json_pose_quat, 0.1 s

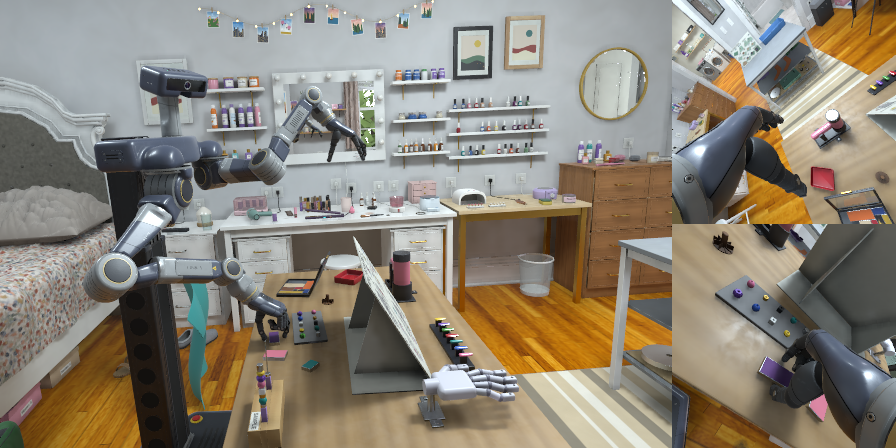R 335 -214 17, 0 0 -100, 99 17 0, 26, tips 15 18 124, 15 75 125, 7 44 74, -10 40 66, -21 39 60. L 569 168 486, 0 0 -100, -100 0 0, 96, tips 15 12 123, 21 -106 124, 4 -106 125, -13 -107 122, -28 -104 102. Base. Camera 546 -1411 595, -1 98 -21, 100 0 -5
{"right": {"position": [0.335, -0.214, 0.017], "rotation": [0.001, 0.643, 0.766, -0.001], "gripper": 0.026, "thumb": [0.015, 0.018, 0.124], "index": [0.015, 0.075, 0.125], "middle": [0.007, 0.044, 0.074], "ring": [-0.010, 0.040, 0.066], "little": [-0.021, 0.039, 0.060]}, "left": {"position": [0.569, 0.168, 0.486], "rotation": [0.000, -0.707, 0.707, 0.002], "gripper": 0.096, "thumb": [0.015, 0.012, 0.123], "index": [0.021, -0.106, 0.124], "middle": [0.004, -0.106, 0.125], "ring": [-0.013, -0.107, 0.122], "little": [-0.028, -0.104, 0.102]}, "base": [0.000, 0.000, 0.000]}

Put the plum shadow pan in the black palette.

{"right": {"position": [0.335, -0.214, 0.015], "gripper": 0.009, "thumb": [0.015, 0.030, 0.124], "index": [0.015, 0.063, 0.125], "little": [-0.021, 0.039, 0.059]}}
